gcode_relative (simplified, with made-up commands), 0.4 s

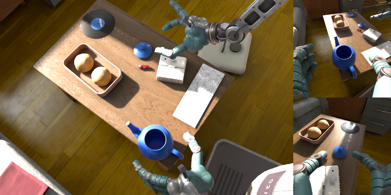R 747 -483 656, 84 9 -53, 16 -98 8, 86, tips 0 -68 232, 37 164 206, 0 46 235, -37 164 206. L 511 13 706, 73 -41 -55, -49 -87 0, 189, tips 0 110 232, 37 -107 234, 0 -107 234, -37 -108 234. Camera 459 158 1727, 20 -29 -93, -89 -44 -5

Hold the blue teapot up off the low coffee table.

T1 G91 G1 X42.8 Y19.1 Z-32.9 A2.4 B3.4 C-5.0 S58.0
T1 M100 (thumb) 0.0 13.5 0.0
T1 M100 (middle) 0.0 -7.4 0.0
T2 G91 G1 X-13.5 Y-13.7 Z-23.1 A0.4 B-0.2 C6.6 S189.3
